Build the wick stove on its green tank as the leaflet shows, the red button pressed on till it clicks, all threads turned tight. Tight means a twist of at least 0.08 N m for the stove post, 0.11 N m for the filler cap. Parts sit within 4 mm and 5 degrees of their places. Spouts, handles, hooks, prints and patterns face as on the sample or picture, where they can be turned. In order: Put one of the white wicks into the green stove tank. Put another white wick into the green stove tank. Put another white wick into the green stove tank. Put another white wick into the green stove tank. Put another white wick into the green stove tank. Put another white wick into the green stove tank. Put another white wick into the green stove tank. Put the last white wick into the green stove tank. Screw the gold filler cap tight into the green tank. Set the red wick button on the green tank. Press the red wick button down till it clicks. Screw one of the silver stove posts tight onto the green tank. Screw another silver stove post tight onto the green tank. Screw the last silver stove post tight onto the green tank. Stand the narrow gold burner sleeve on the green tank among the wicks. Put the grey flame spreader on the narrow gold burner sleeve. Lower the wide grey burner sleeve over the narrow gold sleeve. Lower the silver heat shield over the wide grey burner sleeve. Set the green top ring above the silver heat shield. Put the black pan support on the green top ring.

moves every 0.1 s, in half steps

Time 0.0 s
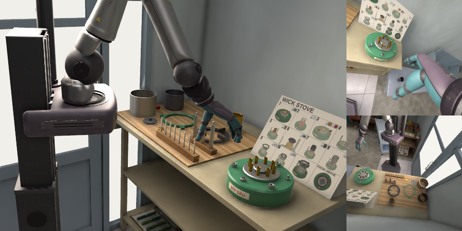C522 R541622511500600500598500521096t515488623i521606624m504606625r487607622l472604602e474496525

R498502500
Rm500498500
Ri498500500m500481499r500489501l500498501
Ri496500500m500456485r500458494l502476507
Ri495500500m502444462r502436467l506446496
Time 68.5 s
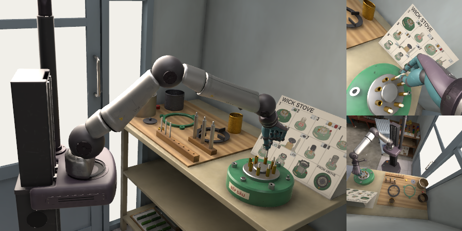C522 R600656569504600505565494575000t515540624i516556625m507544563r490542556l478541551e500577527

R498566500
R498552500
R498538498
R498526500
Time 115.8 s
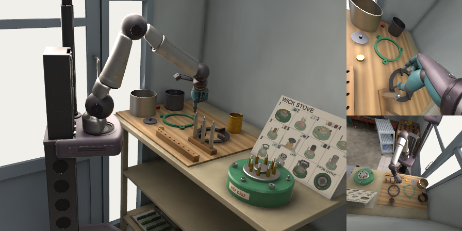C522 R533655665501600502509498600027t515517624i515576625m506544574r490540566l478539560e466558608

R365536545498450502500
R367540544498452502500
R369546544500452500500
R376560541500452500500
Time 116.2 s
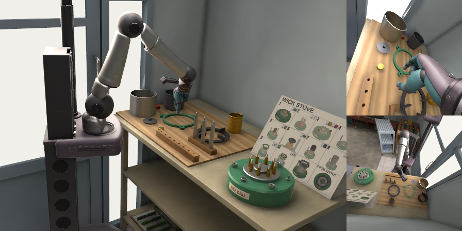C522 R515661672500600501485499599027t515517624i515576625m506544574r490540566l478539560e463556609

R387576537498452500500
R409592529498454500500e552522524
R433598520498458500500
R461586511500468500500
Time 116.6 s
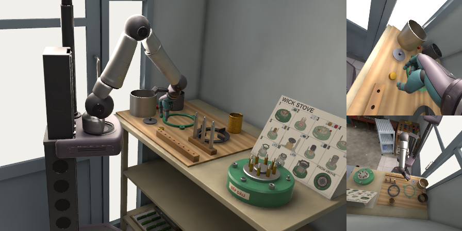C522 R498676677500600500459500591027t515517624i515576625m506544574r490540566l478539560e469559612

R479568504500478500500
R492540500500488500500
R496520499
hold
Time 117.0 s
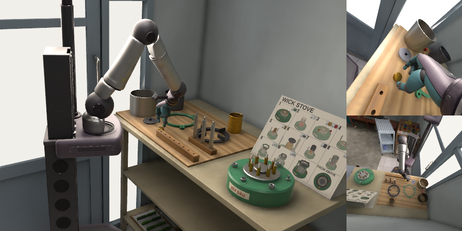C522 R497682678500600500452500588027t515517624i515576625m506544574r490540566l478539560e477563613

hold
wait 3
R498510498
R498522498
R498534500
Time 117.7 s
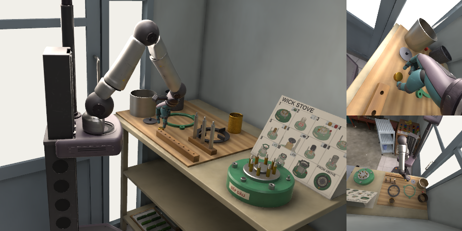C522 R497683678500600500452500588027t515517624i515576625m506544574r490540566l478539560e478564614

R498540500
R498536500
R496526497
R498516498500500500500
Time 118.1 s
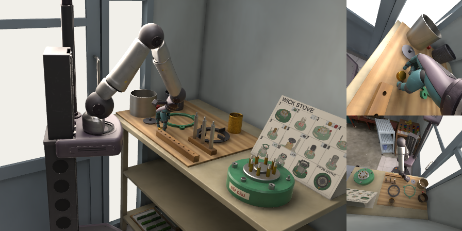C522 R497689678500600500452500588027t515517624i515576625m506544574r490540566l478539560e482567614

hold
hold
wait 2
Rt500505500i500495500
hold
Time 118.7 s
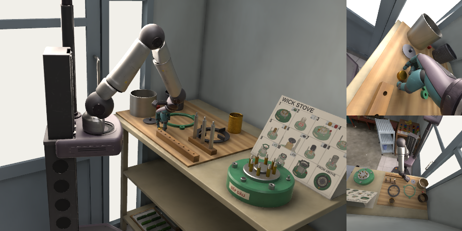C522 R497690678500600500452500588026t515518624i515575625m506544574r490540566l478539560e483567614

Rt500505500
Rt500504500i500496500
Rt500503500i500496500
Rt500503500i500496500
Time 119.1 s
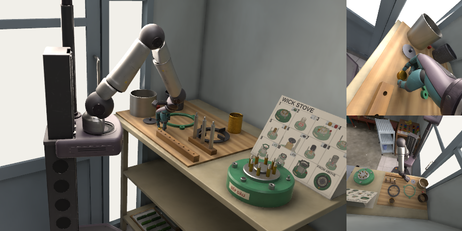C522 R497690678500600500452500588018t516524624i515570625m506544574r490540566l478539560e483567614

Rt500503500i500496500
Rt500504500i500496500
Rt500501500i500498500
Rt500504499i501495499m500500499
Rt500510497i501489497m500500497r500500497l501500497
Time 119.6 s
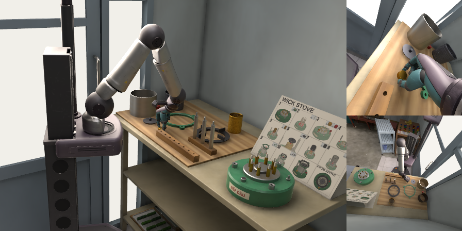C522 R497690678500600500452500588015t516525624i515567626m506544574r490540566l478539560e483567614

Rt501515496i502485495
Rm500500497r500500497
Rt501515496i502485495m500500497r500500497l501501497
Ri502486496m500500497
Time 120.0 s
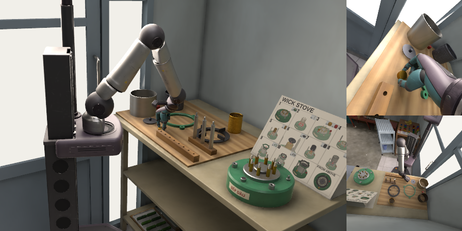C522 R497690678500600500452500588013t515527624i516565625m506544570r490540562l479539556e483567614

Rm500500497r500500497
Rm500500497r500500497l500500498
hold
R498498498m500500497r500501497l500500498
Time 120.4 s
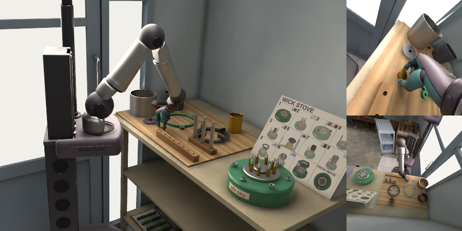C522 R497690678500600500452500588013t515527624i516565625m506544567r490540559l479540553e483567614

R498482498
R499462496500502500500t502515496m500500497l500501498
R505430487500506500500
R514408470500512500500m500501498r499501499
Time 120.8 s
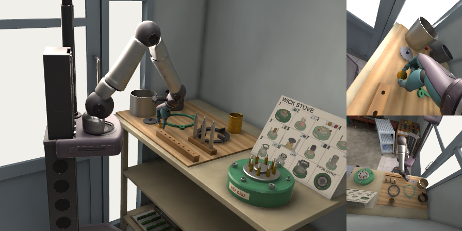C522 R497685678500600500453500588013t515527624i516565625m507544564r490541557l478541551e479564613

R531402443500516500500
R547412415500518500500
R559434393500518500500r500502499l500501500
R568456379500518500500
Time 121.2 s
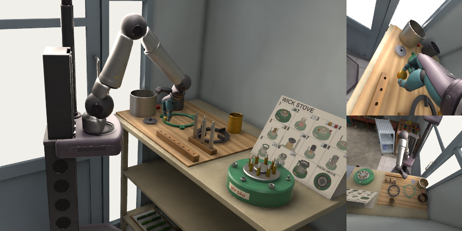C522 R505669664500600500462500592013t516527624i516565625m506545563r490542556l478542551e466558608

R572476371500518500500
R575488368500518500500
R575492368500518500500
R575494366500518500500e515508474
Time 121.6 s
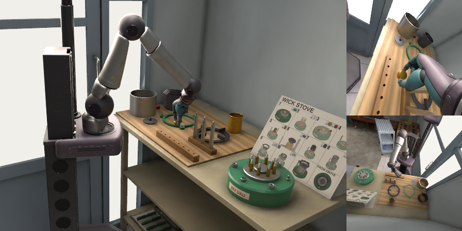C522 R517667644500600501471499596013t516527624i516565625m506545563r490543556l478542551e465557602

R573494365500518500500
R573496365498518500500
R573496367498518500500
R575496368498520500500
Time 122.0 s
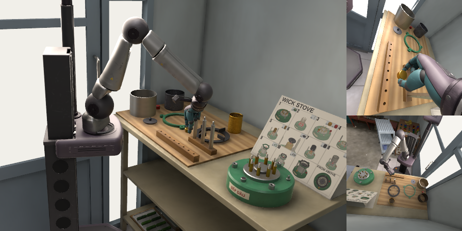C522 R529666623500600500481500598013t516527624i516565625m506545563r490543556l478542551e469559598

R575496368500520500500
R575496368500518500500
R575496368500518500500
R575496368498518500500
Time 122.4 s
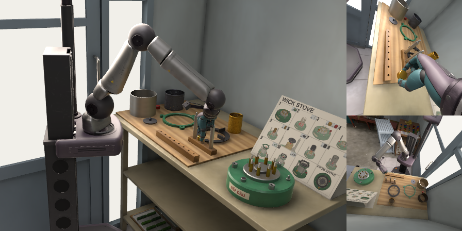C522 R541665602500600501491499600013t516527624i516565625m506545563r490543556l478542551e475564590

R573496367498518500500
R573496367500518500500
R573496367500520500500
R575496368500520500500
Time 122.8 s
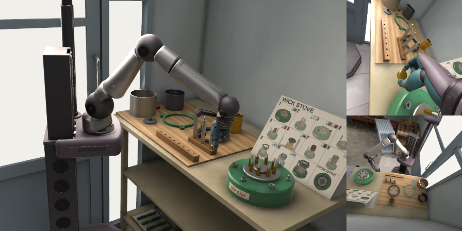C522 R553664581500600501502499600013t516527624i516565625m506545563r490543556l478542551e483572582

R574496370498518500500
R574496370498518500500
R572498369498518498500
R572502371500518498500
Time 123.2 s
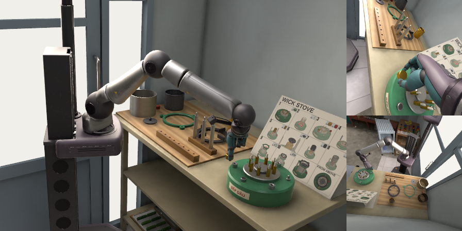C522 R564663563500600500510500599013t516527624i516565625m506545563r490543556l478542551e491583572

R566514378500518498500
R559524395500516500500
R541534426498512500500
R525536456498508500500
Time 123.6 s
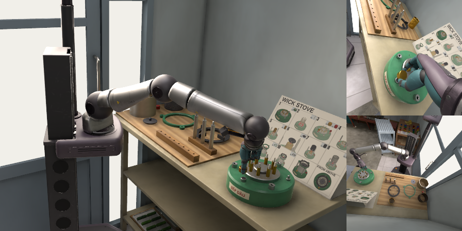C522 R574667545499600501520499598013t516527624i516565625m506545563r490543556l478542551e498602563

R510526482
hold
hold
hold
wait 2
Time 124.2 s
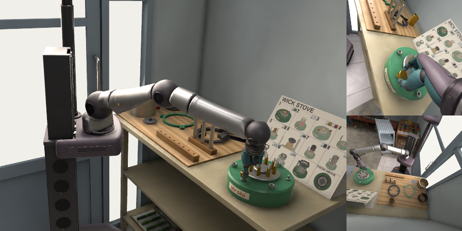C522 R575669543500600500521500598013t516527624i516565625m506545563r490543556l478542551e500606561

R498500502
hold
hold
hold
hold
R497500506
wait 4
R496508501
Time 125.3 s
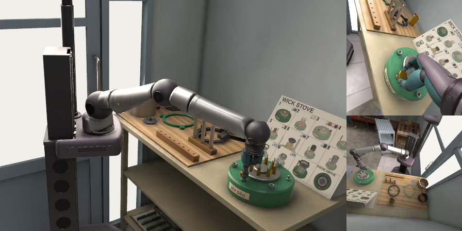C522 R575669543500600500521500598013t516527624i516565625m506545563r490543556l478542551e499606562

R495514503
R495520503
R495522503
R496522501
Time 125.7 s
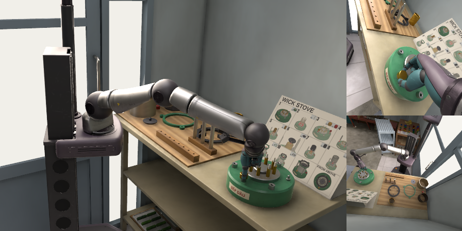C522 R575672544500600500521500598013t516527624i516565625m506545563r490543556l478542551e499606562

R498518502
R498514502
Rt503516496
hold
hold
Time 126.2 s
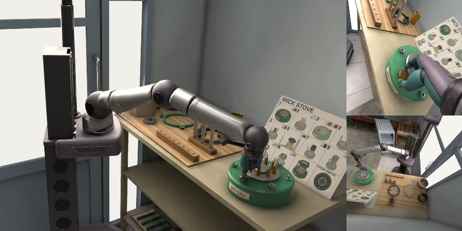C522 R575674543500600500521500598013t516527624i516565625m506545563r490543556l478542551e500607561

R497504504500516500500t503520494i502482494
R497502504500536500500t503521494e481450513
R499502506500570500500
R499502506500600500500i503482494
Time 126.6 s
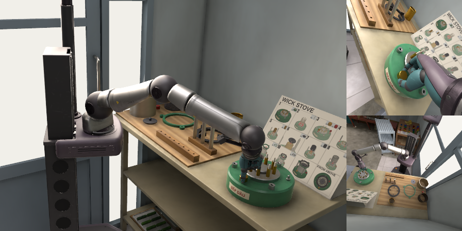C522 R575674543500600500536500593013t516526624i515564625m507545563r490543556l478542551e497601562

R499502504500624500500
R497502504500634498500
R497504504500638498500
R497504504500640500500e471412598
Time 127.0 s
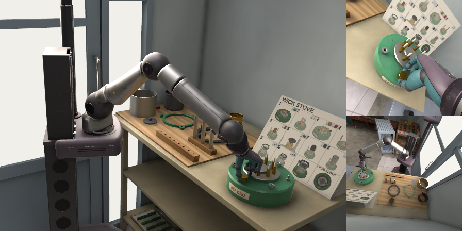C522 R575674543500600500587500550014t516526624i515564625m507545562r490543556l478542551e489583570

R497504504500640500500
R495504503498638500500
R496506501498634500500
R496506501498628500500t505522493e560520693
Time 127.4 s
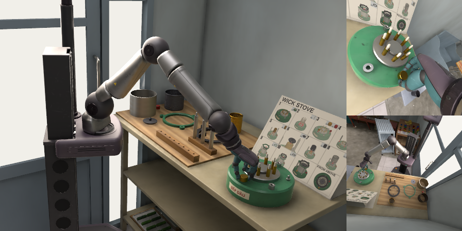C522 R575674543499600501598501478013t514527624i515565625m507545562r490543556l478542551e489574590

R496506501498624500500
R496504501498622500500
R497502504496624499500
R499500504496628499500t502519494i503480494
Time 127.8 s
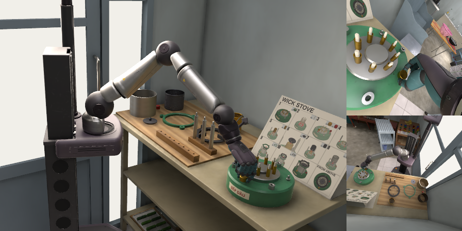C522 R574675543499600502569502428012t517528624i515566625m507545562r490543556l478542551e502586621

R499500504496634499500e571680618
R499500504496638501500
R497502504496620501500
R497502504496582501500
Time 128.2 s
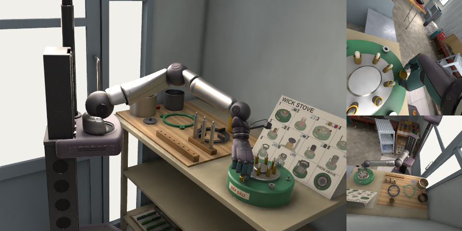C522 R575674543500600502505502400012t517528624i515566625m507545562r490543556l478542551e512611634

hold
hold
hold
hold
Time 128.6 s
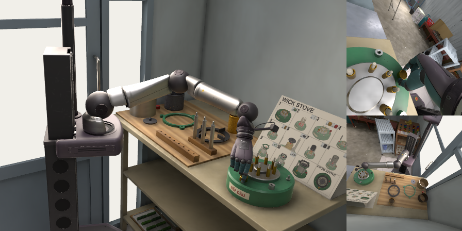C522 R574674543500600500479500402012t517528624i515566625m507545562r490543556l478542551e514616633

R498502502500496500500t500515496i503483495
R498502500500490500500t500506499i501493499
R498500500500480500500t500499500i500501500
R498498500502466500500t500497500i500503500
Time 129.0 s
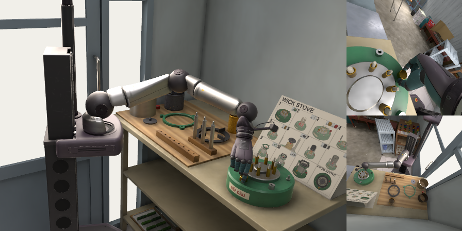C522 R574674543500600500483500401014t518527624i515567625m507545562r490543556l478542551e513615634

R500496500502432500500t500495500i500505500
R500490498502398500500e456392498
R498492498500376498500e442356462
R496494497498370498500t499498500m500499505r500499502l500500502e432336411
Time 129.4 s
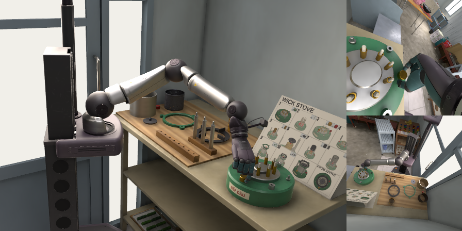C522 R575673543499600502528502404021t517523624i515572625m507545562r490543556l478542551e508601633

R498498498498374498500t498498500m500498507r500498506l501498505
R500496500498376498500m500499508r500498504l500499503
R502494502498378498500m500500506r500499507l501498505
R502490502499374496500m500500505r500499505l500500503
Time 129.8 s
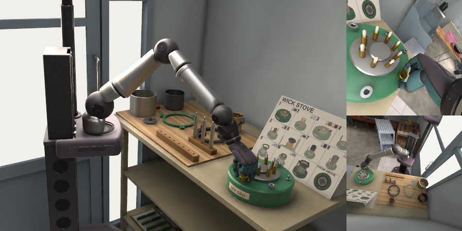C522 R574674543498600502582503443022t516521624i515572625m507543571r490541561l478540555e496578609

R504488503499370494500m500500502r500499505
R504488501501362494500m500500502r500500502l500500502e455506332
R502488498501354494500r500500501e483540356
R500494498503348494500e510570376
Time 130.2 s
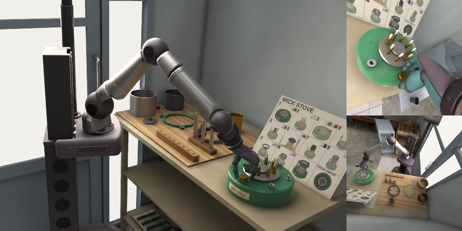C522 R575673544498600499599502512022t516521624i515572625m507543574r490540566l478540559e488576582

R498498500503344496500
R496504501505346497500i500502500l501499501
R494512501502352498500i500503500
R492514498502370500500i500504500
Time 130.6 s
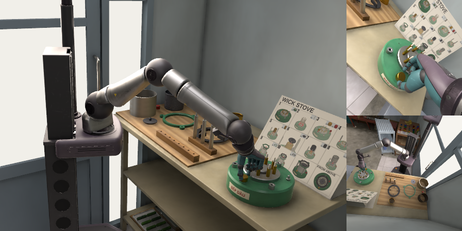C522 R576672544500600499565500576021t516520624i515570625m507543574r490540566l479539559e494592566

R490512498502410500500i500504501
R492508500502452502500i500504501
Ri500503501
Ri500499500
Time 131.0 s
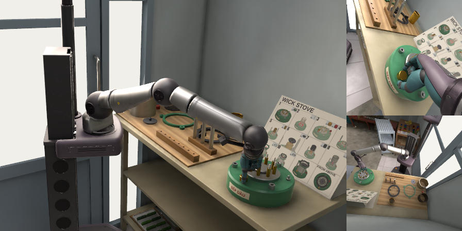C522 R575674544500600500522500598023t516521624i515575626m507543574r490540566l479539560e500605562

hold
Rt500501500i500496499
Rt500504501i500494500
R498500502500504500500
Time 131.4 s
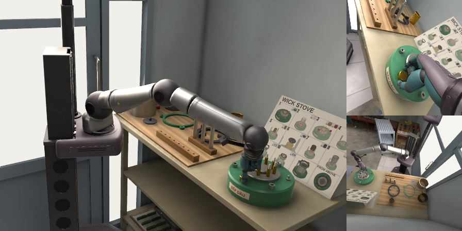C522 R575674544500600500521500598020t516522624i515571625m507543574r490540566l479539560e500606562

R496500501500506500500t500504500i500496500
R496500501500510500500t499506500i500494500
R498500502500516500500t500501500i500494500
R498502502500524500500
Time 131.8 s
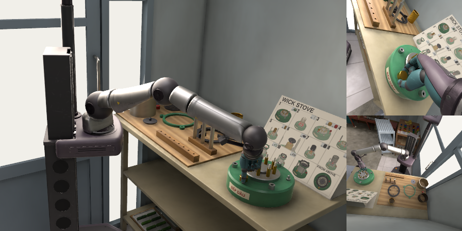C522 R575674544500600500526500597015t515525625i515566626m507543574r490540566l479539560e499604562

R498502502500550500500t501508498i501494498l500500499
R498502500500584500500t502517495i502487495m500500497r500500497l500500498e457406530
R498500500500612500500t503525492i503481492l501500497
R498500500498630500500i503481493m500500497r500500497
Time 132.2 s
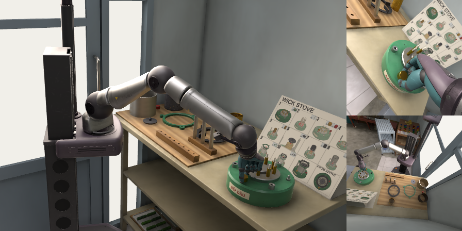C522 R575674544500600501552500585013t515526624i516564625m507543573r490540565l479539558e494593566

R498498500498636500500m500500497r500500497l501501497
R496498499498638500500t503522493m500500497r500500497
R496500499498638498500m500500497r500500497l500500498
R496500499498638500500m500500497r500500497l500500498
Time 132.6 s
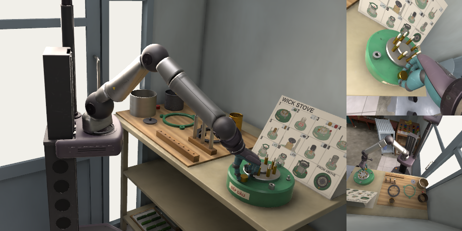C522 R575675543499600501598501520012t514527624i516564625m507544569r490540561l479540555e488577578

R494500499498634500500e529476656
R496502499498628500500i502480493m500500497r500501497l500501498
R496502499498622500500
R496500499498620500500t503520494m500500497l500501498
